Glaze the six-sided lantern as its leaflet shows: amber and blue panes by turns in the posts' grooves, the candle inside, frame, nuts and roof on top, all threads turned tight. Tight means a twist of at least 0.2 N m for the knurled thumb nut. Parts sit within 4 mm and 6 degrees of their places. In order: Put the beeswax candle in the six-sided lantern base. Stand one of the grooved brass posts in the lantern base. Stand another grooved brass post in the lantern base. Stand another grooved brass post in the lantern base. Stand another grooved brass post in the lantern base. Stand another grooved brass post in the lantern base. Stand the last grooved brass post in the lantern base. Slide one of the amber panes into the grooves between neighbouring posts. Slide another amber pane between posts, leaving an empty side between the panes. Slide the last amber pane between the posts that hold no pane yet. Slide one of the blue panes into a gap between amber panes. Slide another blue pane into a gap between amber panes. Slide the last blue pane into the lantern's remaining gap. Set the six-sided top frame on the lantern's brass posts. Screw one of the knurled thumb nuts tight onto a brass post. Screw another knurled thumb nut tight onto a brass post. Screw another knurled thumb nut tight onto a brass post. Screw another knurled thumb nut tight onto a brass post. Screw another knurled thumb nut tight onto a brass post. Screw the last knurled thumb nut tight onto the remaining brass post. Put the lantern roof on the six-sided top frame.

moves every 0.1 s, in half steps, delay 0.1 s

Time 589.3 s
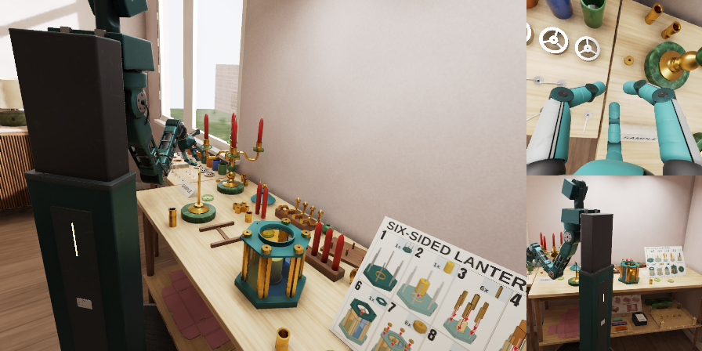C519 R429603600549584525545500411031t500476652i520512653m479512652e402593517

R541490565474436476500
R536492554473436477500
R532494545473438477500
R525496537470438475500
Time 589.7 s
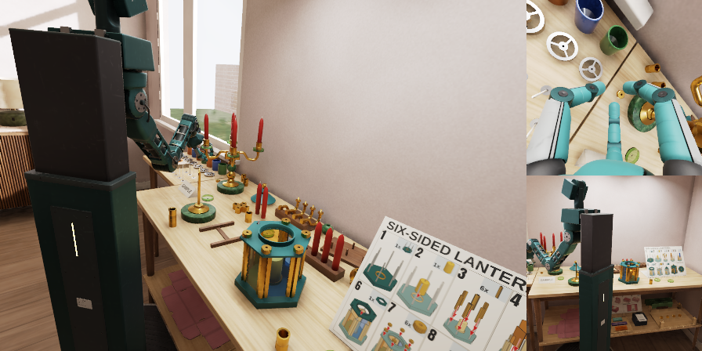C519 R436601613551580531577474442031t500476652i520512653m479512652e409583528

R521498529468440474500
R515500525468440474500
R514502521468440474500
R513504517468442474500
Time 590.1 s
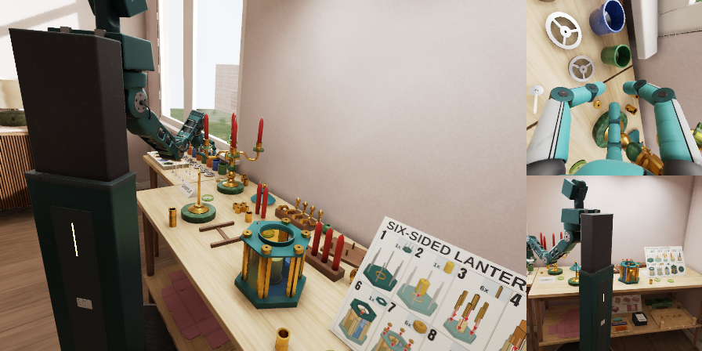C519 R440601619551578536585449489031t500476652i520512653m479512652e412573537

R512506513466442474500
R509506510466442474500
R509506508465442472500
R508506506465444472500
